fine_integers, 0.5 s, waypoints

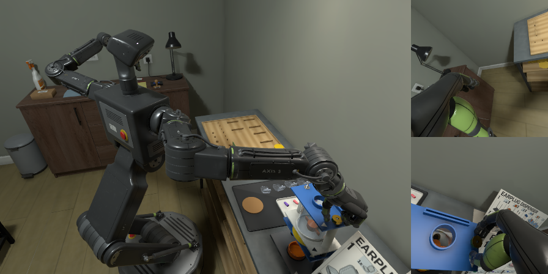R 118 -770 276, 1 3 -100, 59 -81 -2, 33, tips 15 23 124, 24 71 125, 6 70 125, -10 40 66, -22 40 59. L 312 482 386, 0 0 -100, -100 0 0, 96, tips 15 12 123, 21 -106 124, 4 -106 125, -13 -107 122, -28 -104 102. Base. Camera -415 -793 815, 61 57 -55, 67 -74 -3
11772,-76978,27604,-29589,-9696,-275,3254,1479,2300,12410,2403,7062,12540,621,7045,12520,-972,4001,6598,-2181,3960,5907,31156,48245,38552,-22213,22215,-21,9600,1504,1199,12309,2110,-10565,12424,399,-10619,12530,-1255,-10690,12154,-2815,-10436,10222,0,0,0

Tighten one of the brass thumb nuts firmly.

11758,-77261,27404,-22742,-21398,-362,3256,1465,2255,12420,2402,7067,12538,616,7094,12525,-974,4008,6586,-2081,3859,6004,31156,48245,38552,-22217,22217,-10,9600,1500,1196,12309,2112,-10564,12425,399,-10617,12530,-1257,-10691,12154,-2817,-10435,10223,45,55,4
